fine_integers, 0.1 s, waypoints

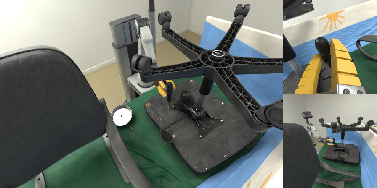R 493 -146 1030, 94 -32 10, -32 -95 -4, 39. Camera 837 -494 1549, -59 33 -74, 56 82 -9
49282,-14551,103004,19440,-3581,21630,3912

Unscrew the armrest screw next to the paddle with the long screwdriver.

49284,-14552,102604,19430,-3599,21614,2931
